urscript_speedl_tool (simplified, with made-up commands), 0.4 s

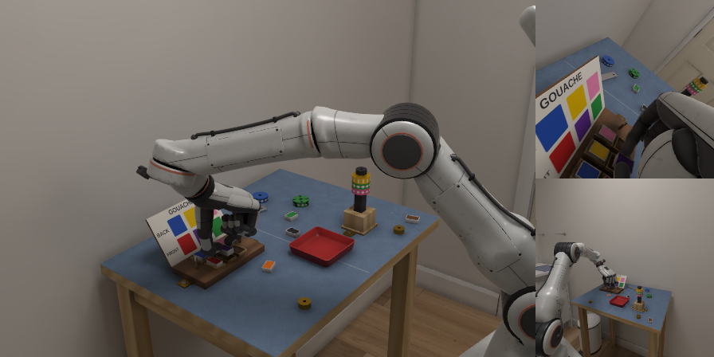R -111 699 1157, 1 100 1, 64 -1 77, 5, tips 25 46 155, 26 81 157, 9 64 89, -14 60 79, -31 60 72. Camera 739, -1 42 91, 100 3 0

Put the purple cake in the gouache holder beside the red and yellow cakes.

speedl(in_tool([0.001, 0.002, 0.007, 0.00, 0.00, 0.00]), a=5)
rq_move(255)
set_thumb([0.000, 0.000, 0.000])
set_index([0.000, 0.000, 0.000])
set_middle([0.000, 0.000, 0.000])
set_ring([0.000, 0.000, 0.000])
set_little([0.000, 0.000, 0.000])
